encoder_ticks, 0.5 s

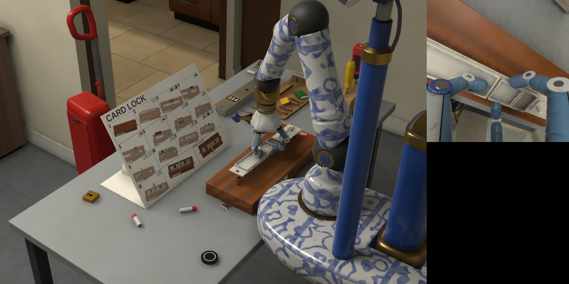R joints 0 15 -25 136 9 30 58, 344 -131 87, -1 -4 -100, 0 -100 4, 41, tips 0 -26 132, 27 12 133, -27 12 133. Torso joints 579. Base. Camera -437 1182 1151, 49 -66 -56, -80 -60 0
2045,2218,1759,3595,2145,2393,2709,41,0,-26,132,27,12,133,-27,12,133,579,0,0,2048

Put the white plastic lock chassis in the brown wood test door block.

2019,2218,1747,3611,2119,2367,2746,27,0,-26,132,18,11,130,-19,11,130,579,0,0,2048
